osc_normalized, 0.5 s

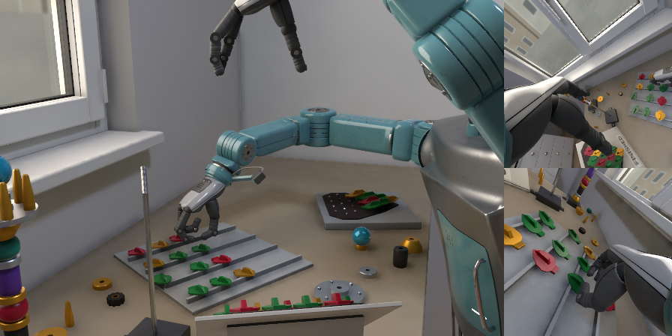R 678 -180 30, 5 9 -99, 84 53 9, 7, tips 17 31 107, 18 63 108, 7 43 74. L 561 87 416, 0 0 -100, -100 0 0, 96, tips 15 12 123, 21 -106 124, 4 -106 125. Base. Camera 618 846 464, -5 -96 -26, -100 6 -1

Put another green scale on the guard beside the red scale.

[-0.045, 0.061, -0.057, 0.026, 0.020, -0.014, 1.00, 0.000, 0.025, 0.001, 0.007, -0.051, 0.001, 0.000, 0.000, 0.000, 0.000, 0.000, 0.000, 0.000, 0.000, 0.000, -1.00, 0.000, 0.000, 0.000, 0.000, 0.000, 0.000, 0.000, 0.000, 0.000, 0.000, 0.000, 0.000]
